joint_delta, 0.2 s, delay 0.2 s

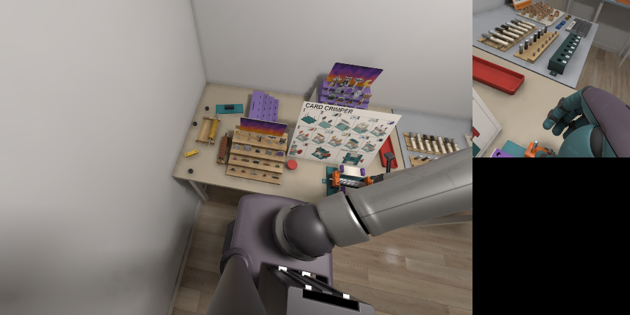R joints 61 53 7 113 8 -31 25, 375 -412 124, 41 0 -91, 8 -100 3, 27, tips 15 26 124, 21 68 126, 4 68 125, -13 68 122, -27 70 110. Torso joints 867. Base. Camera 1 163 880, 42 8 -90, 19 -98 0

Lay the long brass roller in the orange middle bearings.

R500499500500500501500533t499478502i501523502m500519502r502482484l502486493
